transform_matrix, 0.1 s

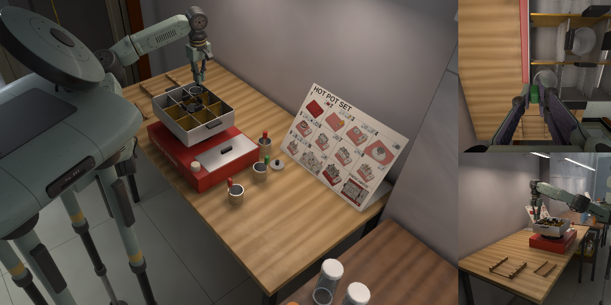R 752 69 246, 0 0 -100, -95 32 0, 13. Base. Camera -291 -768 1080, 61 41 -68, 56 -83 0
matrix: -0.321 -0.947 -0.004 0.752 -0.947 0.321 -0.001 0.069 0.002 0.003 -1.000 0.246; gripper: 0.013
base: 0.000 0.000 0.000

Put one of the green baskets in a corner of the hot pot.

matrix: -0.321 -0.947 -0.004 0.752 -0.947 0.321 -0.001 0.069 0.002 0.003 -1.000 0.245; gripper: 0.024
